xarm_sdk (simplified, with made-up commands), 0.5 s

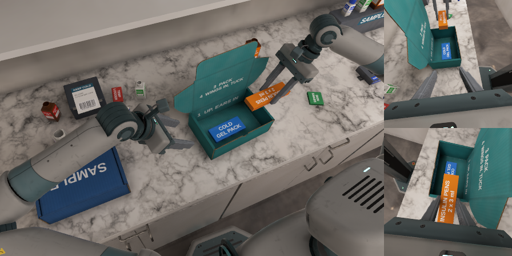R 525 -210 132, -3 39 -92, 98 17 5, 47. L 461 127 159, 13 -63 -77, -98 -20 0, 72. Base. Camera 86 277 872, 46 -22 -86, -35 -94 5
right.set_servo_cartesian([525.4, -210.1, 132.4, 177.1, -23.1, 101.0])
right.set_gripper_position(311)
left.set_servo_cartesian([461.4, 127.5, 158.5, 179.9, -40.1, -78.5])
left.set_gripper_position(475)
base.move(0.0, 0.0, 0.0)

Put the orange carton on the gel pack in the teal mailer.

right.set_servo_cartesian([507.4, -89.3, 108.1, 179.5, -20.1, 99.1])
right.set_gripper_position(293)
left.set_servo_cartesian([461.6, 128.5, 158.6, 180.0, -40.1, -78.5])
